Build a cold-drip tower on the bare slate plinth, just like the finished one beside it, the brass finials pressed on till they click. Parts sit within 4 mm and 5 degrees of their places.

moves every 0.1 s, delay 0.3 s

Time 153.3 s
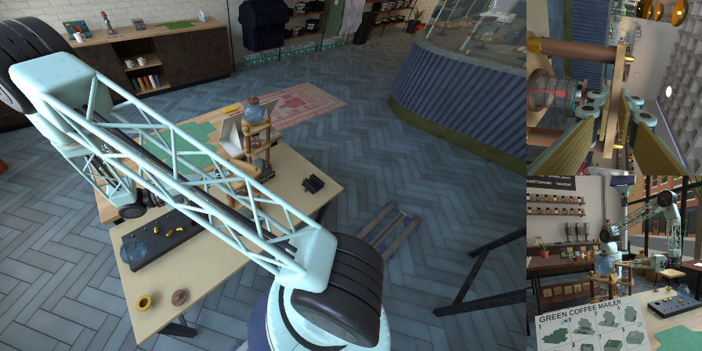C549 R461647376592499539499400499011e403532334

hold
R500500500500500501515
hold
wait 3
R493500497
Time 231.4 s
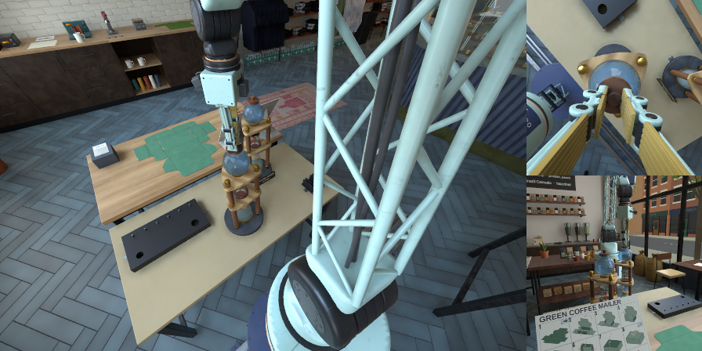C549 R475607379500600500515500599035e517443302

R500499500
R500493500
R500487500
R497483500
R491484502500500500507
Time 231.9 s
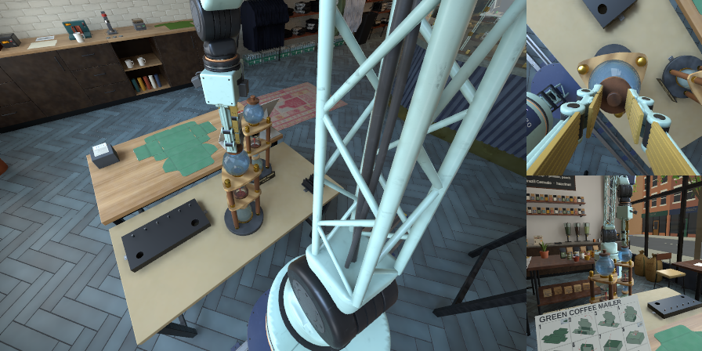C549 R475606378500600500515500599038e517443301

R480486505
R469488507500500500523
R459489509
R454489510499500500516
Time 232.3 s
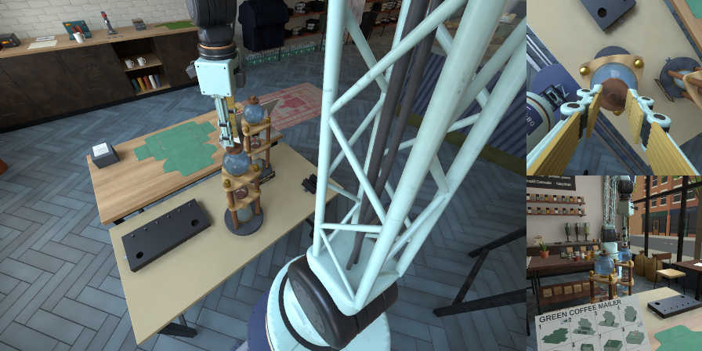C549 R471599379500600500515500599044e517442298

R451491511
R450493512
R454495511
R460498509
